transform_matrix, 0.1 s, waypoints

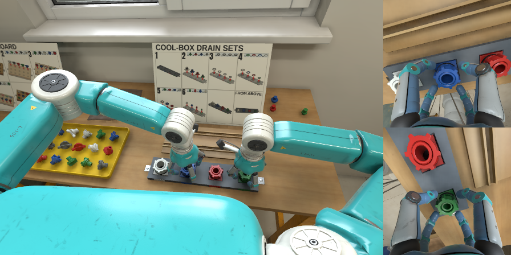R 321 -242 42, 2 0 -100, 34 -94 1, 51, tips 0 -32 123, 32 0 123, 0 32 123, -32 0 123. L 334 -59 41, 0 -1 -100, 46 -89 1, 60, tips 0 36 123, 37 0 123, 0 -37 123, -36 0 123. Base. Camera 33 -142 630, 62 11 -78, 8 -99 -8
right matrix: 0.941 0.339 0.015 0.321 0.339 -0.941 -0.001 -0.242 0.014 0.007 -1.000 0.042; gripper: 0.051; thumb: 0.000 -0.032 0.123; index: 0.032 0.000 0.123; middle: 0.000 0.032 0.123; ring: -0.032 0.000 0.123
left matrix: 0.886 0.463 -0.003 0.334 0.463 -0.886 -0.007 -0.059 -0.006 0.005 -1.000 0.041; gripper: 0.060; thumb: 0.000 0.036 0.123; index: 0.037 0.000 0.123; middle: 0.000 -0.037 0.123; ring: -0.036 0.000 0.123
base: 0.000 0.000 0.000

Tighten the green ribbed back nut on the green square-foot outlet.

right matrix: 0.272 0.962 0.011 0.320 0.962 -0.272 0.001 -0.242 0.005 0.011 -1.000 0.042; index: 0.031 0.000 0.122
left matrix: 0.199 0.980 -0.002 0.333 0.980 -0.199 -0.005 -0.059 -0.005 -0.001 -1.000 0.041; gripper: 0.059; index: 0.036 0.000 0.123; middle: 0.000 -0.036 0.123; ring: -0.037 0.000 0.123
base: 0.000 0.000 -0.001
